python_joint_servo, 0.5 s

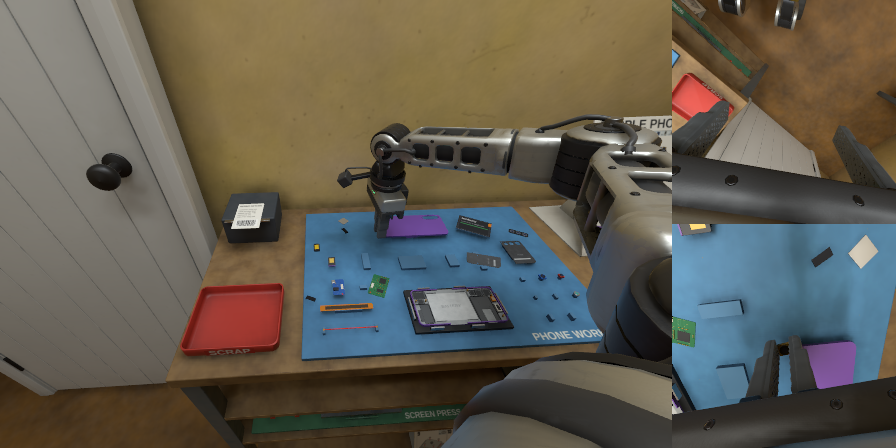R joints 76 66 -88 84 -95 79 -47, 459 -417 49, 1 0 -100, 91 -42 1, 12. L joints 115 46 -80 124 -59 102 -97, 300 150 305, 0 0 -100, 0 100 0, 110. Torso joints 413. Base. Head -35 39. Camera 110 -49 476, 63 -44 -64, -57 -82 0
right.servo_j([1.331, 1.158, -1.537, 1.472, -1.653, 1.372, -0.817])
right.gripper.move(0.012)
left.servo_j([2.006, 0.811, -1.398, 2.167, -1.037, 1.787, -1.699])
left.gripper.move(0.110)
torso.move(0.413)
base.move(0.000, 0.000, 0.000)
head.move(-0.611, 0.689)

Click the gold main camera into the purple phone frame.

right.servo_j([1.279, 1.500, -1.515, 1.825, -1.657, 1.347, -0.140])
right.gripper.move(0.009)
head.move(-0.609, 0.689)
